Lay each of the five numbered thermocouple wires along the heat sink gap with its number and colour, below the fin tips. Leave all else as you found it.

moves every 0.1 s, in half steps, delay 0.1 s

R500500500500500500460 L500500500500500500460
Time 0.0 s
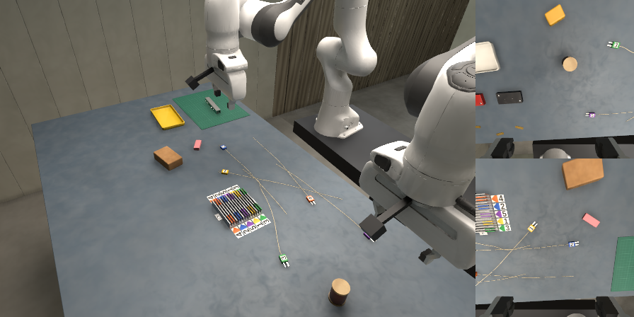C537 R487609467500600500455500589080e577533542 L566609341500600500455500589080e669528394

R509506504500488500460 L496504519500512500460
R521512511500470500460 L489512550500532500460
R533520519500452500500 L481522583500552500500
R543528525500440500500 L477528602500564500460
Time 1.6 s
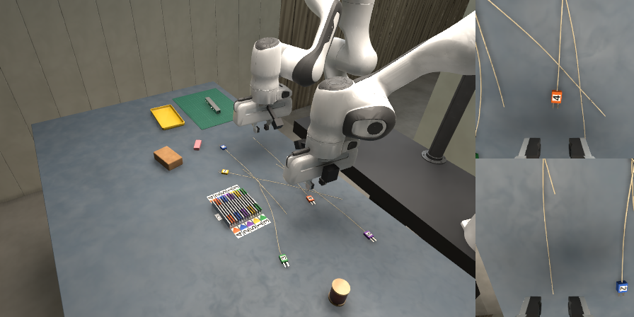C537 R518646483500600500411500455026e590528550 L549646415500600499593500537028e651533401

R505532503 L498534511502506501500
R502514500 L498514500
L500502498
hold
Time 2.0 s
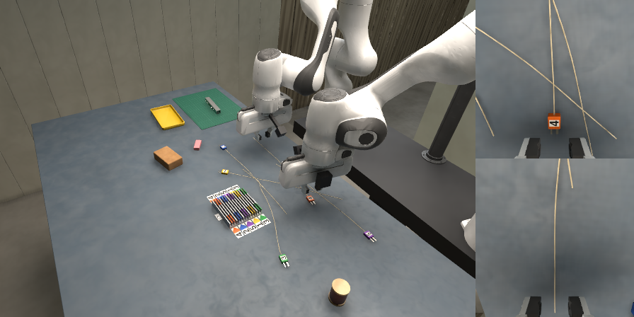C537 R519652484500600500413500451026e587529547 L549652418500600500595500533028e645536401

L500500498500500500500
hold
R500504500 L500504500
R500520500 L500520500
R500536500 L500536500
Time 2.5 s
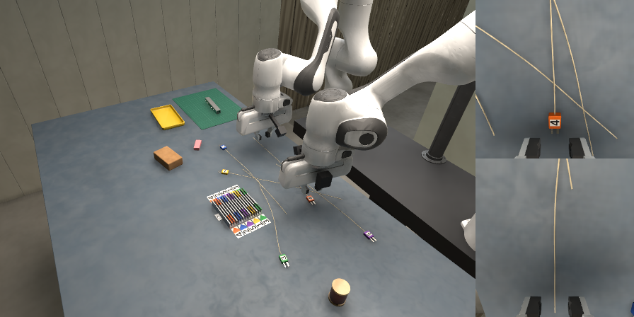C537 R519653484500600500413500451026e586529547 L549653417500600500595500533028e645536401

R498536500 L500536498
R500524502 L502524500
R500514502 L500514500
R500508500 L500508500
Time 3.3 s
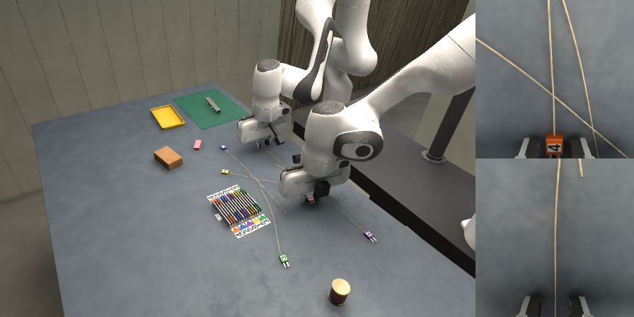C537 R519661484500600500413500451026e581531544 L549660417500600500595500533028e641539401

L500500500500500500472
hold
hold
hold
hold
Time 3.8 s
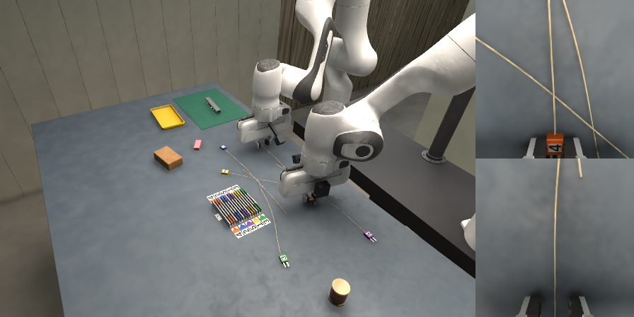C537 R519660484500600500413500451026e581531544 L549660417500600500595500533015e641539400

hold
L500498500
L500490500
L500478500
L500466500
L500460500
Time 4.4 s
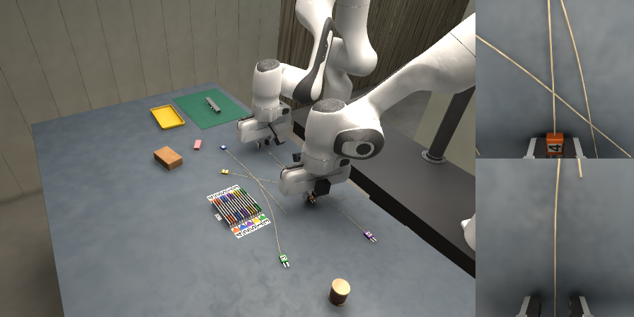C537 R519660484500600500413500451026e581531544 L549658417500600500595500533015e642538401

L500464500
L500472500
L500486500
hold
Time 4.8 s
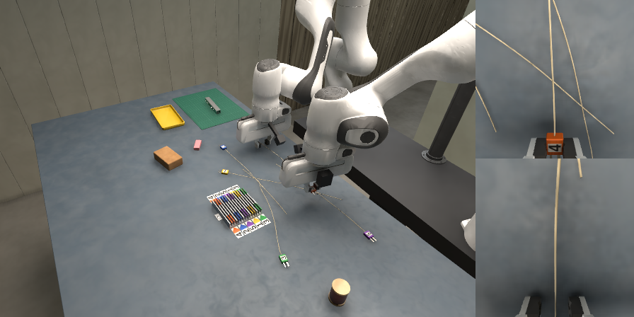C537 R519660484500600500413500451026e581531544 L549651417500600500595500533015e647535401

hold
hold
R500500500500498500492
hold
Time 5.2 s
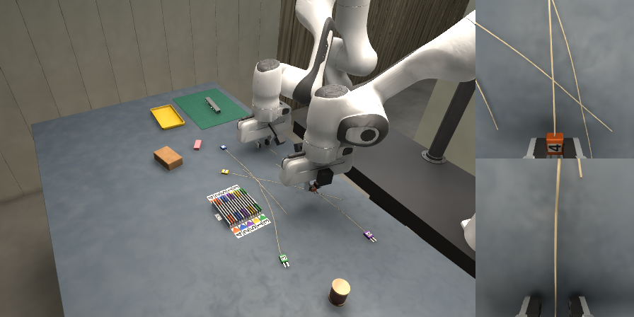C537 R519660484500600500413500451026e581531544 L549650417500600500595500533015e647535401

hold
hold
R500500500500500500492
hold
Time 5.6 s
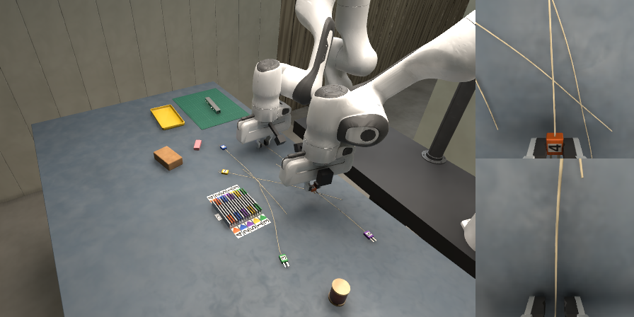C537 R519660484500600500413500450011e581531544 L549650417500600500595500533015e647535401

R500500500500500500496
hold
R500496500500502500497
R500484500 L500498500
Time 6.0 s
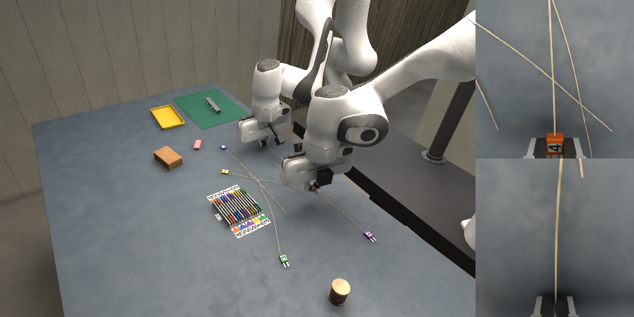C537 R519660484500600500413500451000e581531544 L549650417500600500595500533015e647535401

R497470497500502500500 L497496497500498500500
R484456485500504500500 L488496484500496500500
R466452471500504500500 L474496467500492500500
R446464453500504500500 L459498450500490500500
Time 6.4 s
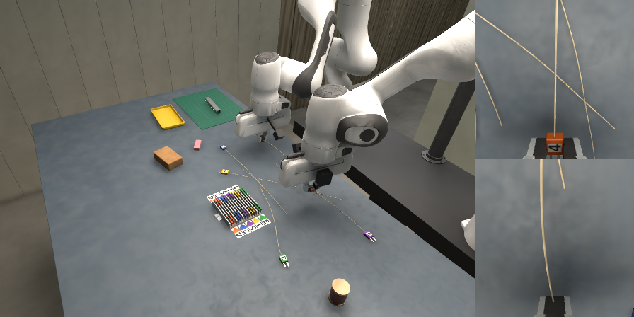C537 R517653482499600500412499453000e584530546 L547649415500600500594500535015e647535401

R434482442500506498500 L448500438500490500500
R427494435 L442502432500490500500
R428498433500500500500 L442500432500490500500
R428500433500498502500 L443500434498492500500
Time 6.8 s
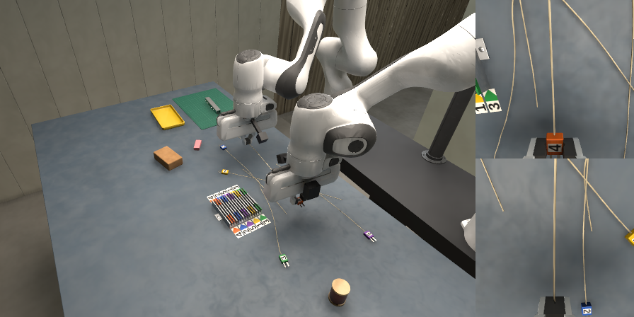C537 R503649469501600500411501455000e576534540 L535649402500600501591500542015e640539397

R428502433500496502500 L445502433498494500500
R428502433 L443502434498496500500
R428502433498496500500 L442500432500494500500
R428502433498494500500 L443502434500494500500
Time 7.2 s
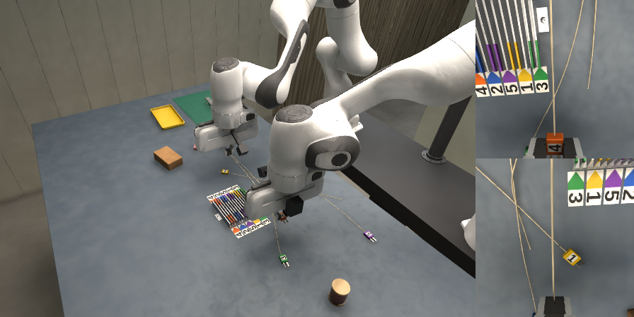C537 R488649453501600501412501453000e564544530 L523649388501600500589499545015e631546392

R431502434499494502500 L445502435499494502500
R432510438499496502500 L448508437
R439518445500496502500 L453514443498496500500
R458528463 L468520460
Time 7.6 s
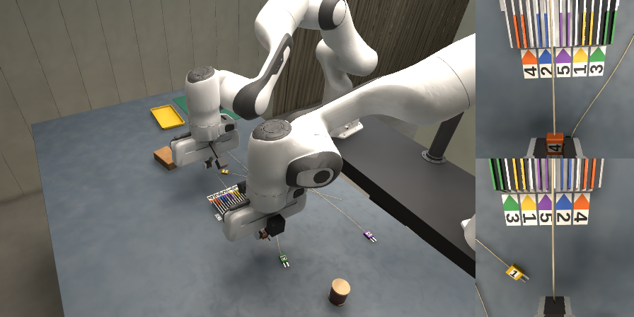C537 R473650439501600500414501450000e553557521 L511650375500600501587500549015e623555388

R477528483499498502500 L485520479
R491516496 L494510491
R494506501
L501502498
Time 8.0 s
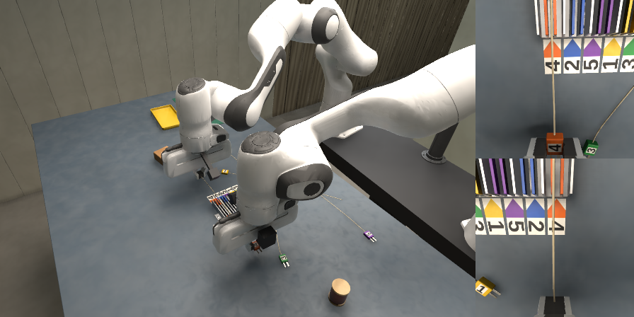C537 R469655435500600500414500448000e549567516 L507653371500600500587500549015e619561386

hold
L501502498500498500500
hold
hold
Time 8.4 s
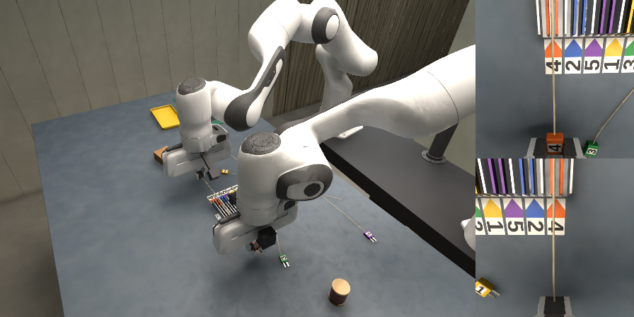C537 R469655435500600500414500448000e549567516 L507653371500600500587500550015e619561386

R499500502
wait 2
R497506503 L501508498
R497514503 L501516498
R497520503 L501522498
R497520503 L502524500
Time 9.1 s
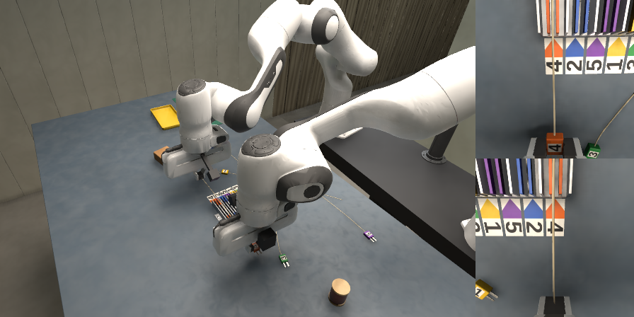C537 R469656434500600500414500448000e549567516 L507655371500600500587500550015e618562385

R499518502 L502522500
R499516502 L502520500
R499510502 L500512500
hold
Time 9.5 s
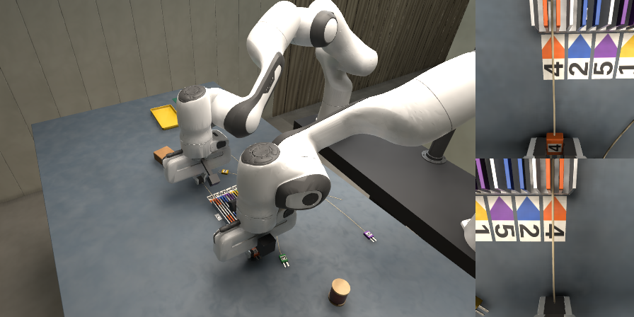C537 R469660434500600500414500448000e548569515 L507659371500600500587500550015e617564385

hold
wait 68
R499500502500500500528 L502500500500500500517
hold
hold
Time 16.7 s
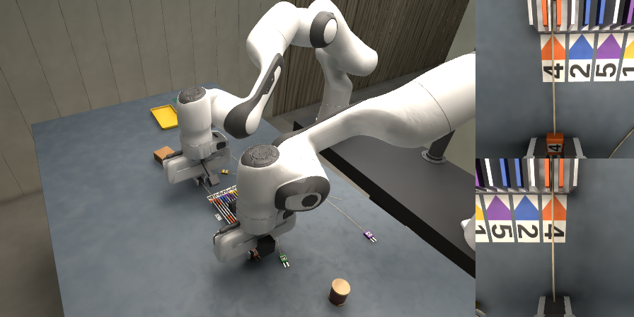C537 R469660434500600500414500448000e548569515 L507660371500600500587500550015e617564385

hold
hold
hold
R502492500 L500492502
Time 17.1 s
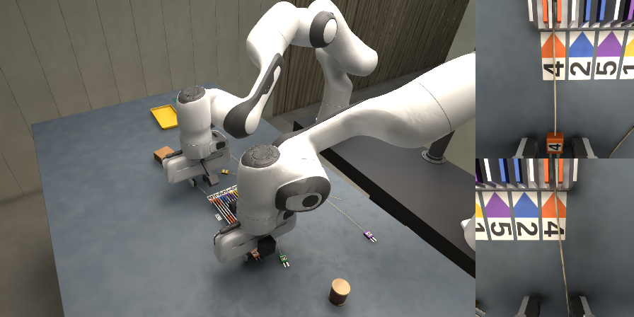C537 R468660435500600500414500448028e548569515 L507660371500600500586500550032e617564385

R502478500 L500480500
R504464509 L502466510
R509454527 L510456526
R517458552500498500500 L520458551500502500500
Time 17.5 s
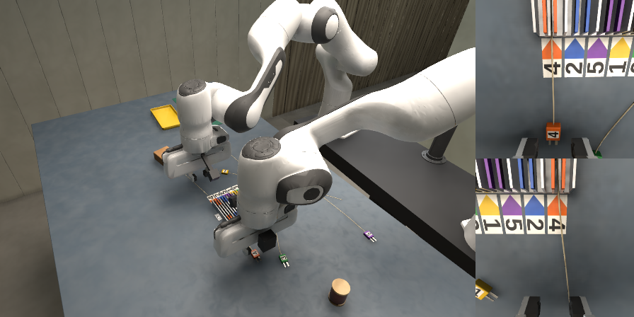C537 R469655436500600500414500448028e549567517 L507655372500600500586500550032e618562385

R526470574500496500500 L528472572
R531490587 L532488583500502498500
R532498591500496498500 L535496586
R532498589 L535498584500502500500
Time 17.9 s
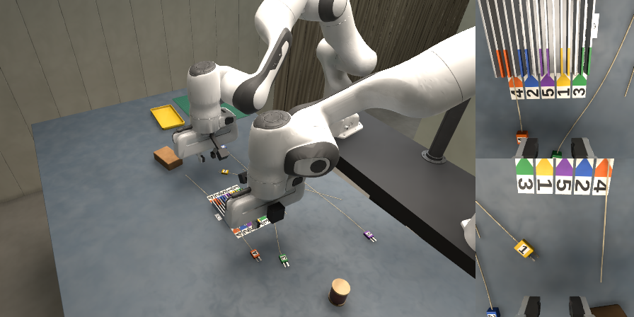C537 R475650453499600500416499446028e555553526 L514650388500600500587500549032e624554391

R532498589502496500500 L535500586
R531502587502496500500 L532502583500502500500
R530506583 L531504579
R523510569501498498500 L524508564
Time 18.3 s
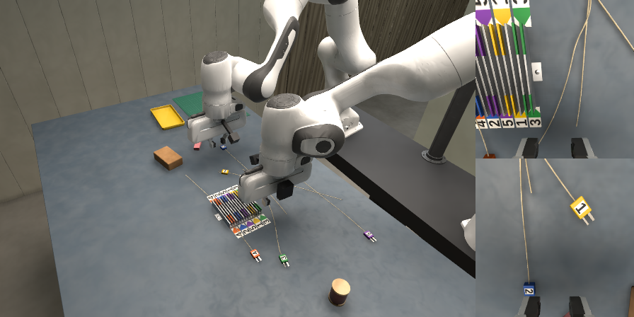C537 R482650472499600500417499444028e562542536 L521650407499600500588501548032e628548397

R517514545 L517514545501502498500
R508514525 L510514522
hold
hold
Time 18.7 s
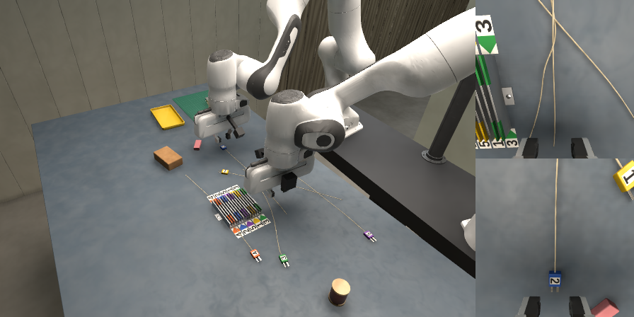C537 R485653481500600500418500443028e566538540 L525652415500600500588500548032e629547399

hold
R500502500 L500500500
hold
R500504500
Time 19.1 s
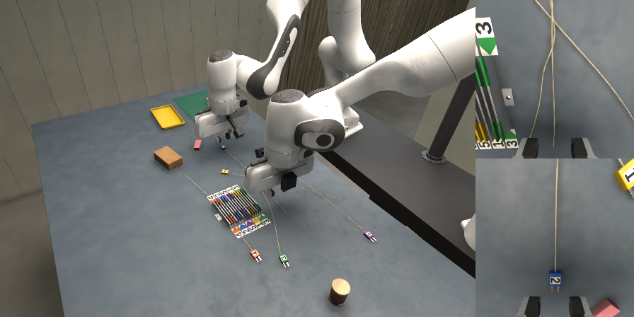C537 R485653481500600500418500443028e566539540 L524652415500600500588500548032e629547399

R500518500
R500534500
R500536500
R500524500
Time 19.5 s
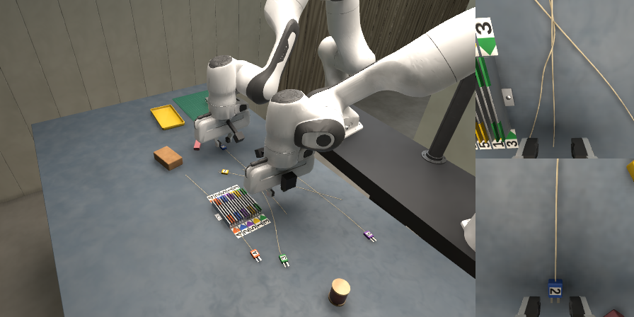C537 R485658481500600500418501443028e564540539 L524652415500600500588500547032e629547399

R500514500
R500508500
R500504500
R500502500
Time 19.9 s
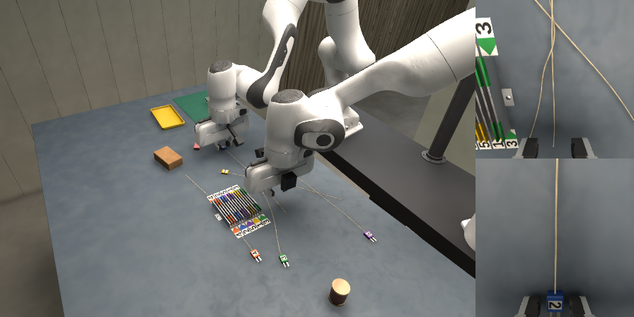C537 R485660481500600500418500443028e562541538 L524652415500600500588500547032e629547399

hold
hold
R500500500500500500472
hold
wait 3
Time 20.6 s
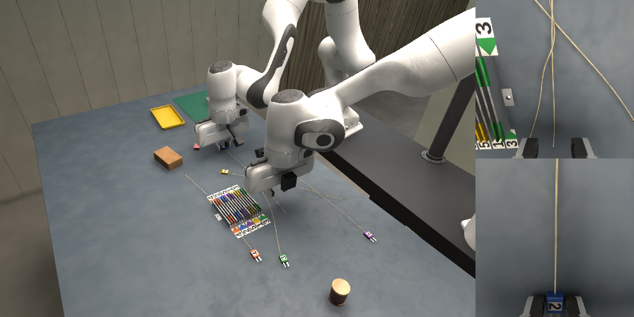C537 R485661481500600500418500443015e562541538 L524652415500600500588500547032e629547399

hold
R499498502
R494492510 L494500510
R489486521 L489500521
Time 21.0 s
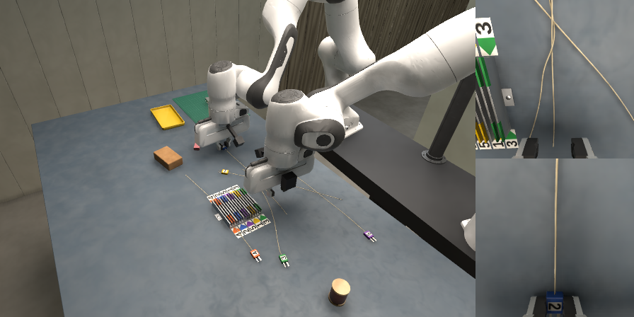C537 R485660481500600500418500443015e562541538 L524652415500600500588500547032e629547399

R480488538 L479500540
R471492552 L473502552
R467498559 L469502559
R469500559500502500500 L469500559
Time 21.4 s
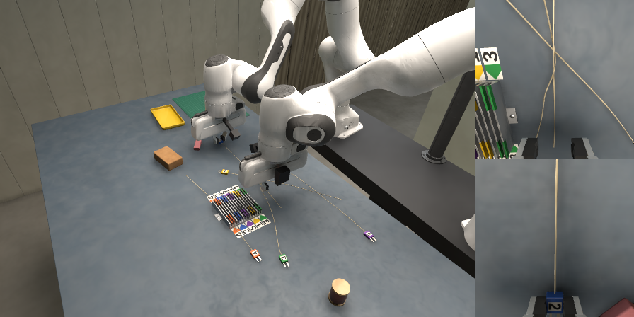C537 R481658489500600500418500443015e562540541 L520652423500600500588499547032e626550402

R468500557 L469500559
R469498559 L469500559
R467500559 L469500559
R469500559 L469500559
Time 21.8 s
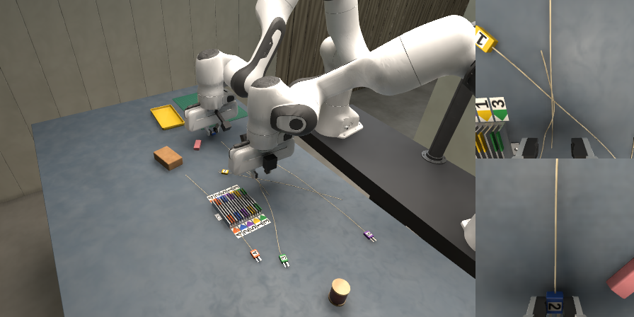C537 R474658502500600500417500444015e561540545 L513652436501600500588499548032e620557407

R469500559 L467502559
R469498559e494502508 L469502559
R470488555 L470500555
R472474548 L472500548
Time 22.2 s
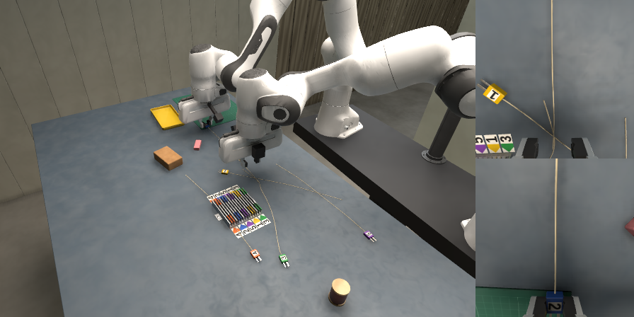C537 R467658515500600500417500443015e559541548 L506652449501600500588499547032e615566412

R481462533 L481500533
R492462516 L492500516
R497476505 L497500505
R498492500
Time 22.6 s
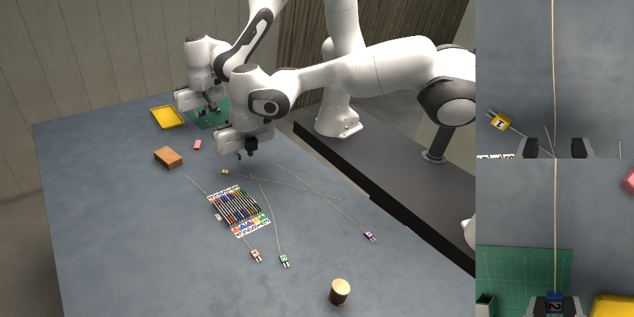C537 R463651522500600500417500444015e560539550 L502652456501600500588499548032e612573416

hold
hold
R500500500 L500498500
hold
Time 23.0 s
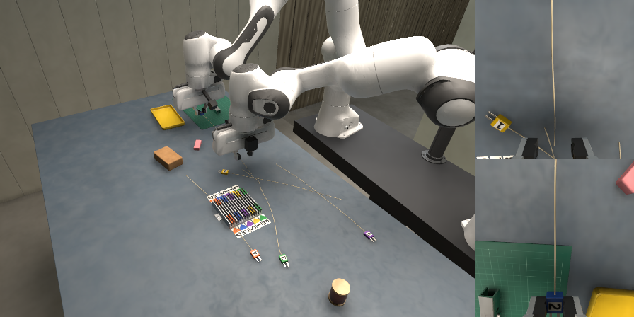C537 R462650522500600500417500444015e561539550 L502652457500600500588500547032e612573417

L500510500500502500494
L500530500500504500500
L500540502500504500500
L500532502
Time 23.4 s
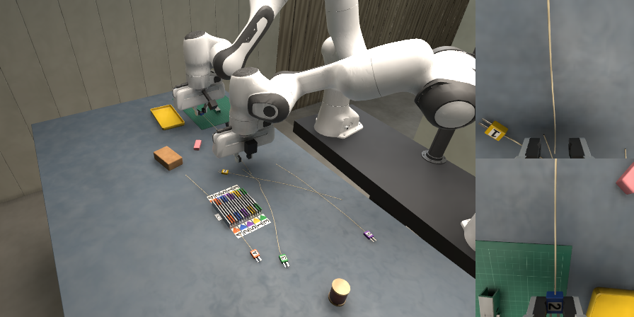C537 R462650523500600500417500444015e561539550 L502656457501600500589499546026e611574417

L500518502500502502500
L502512500
L500506498
hold
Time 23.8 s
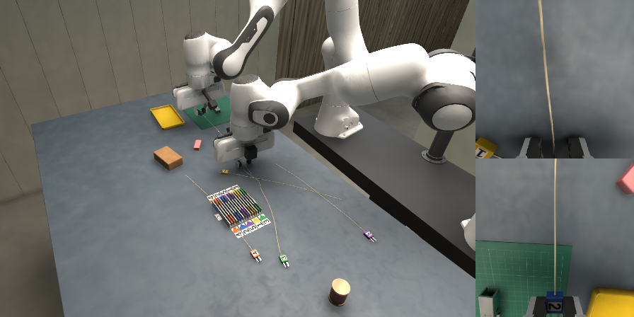C537 R462650523500600500417500444015e561539550 L502660457500600500589500545026e610575417

hold
hold
L500500500500500500492
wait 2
L500500502500500500492
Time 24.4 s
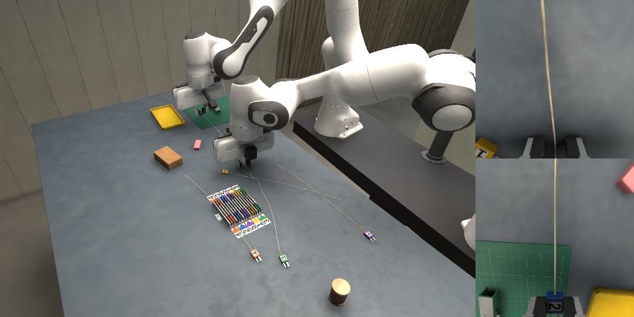C537 R462650523500600500417500444015e561539550 L502660457500600500589500545018e610576417

hold
L500500500500500500495
hold
L500500500500500500497
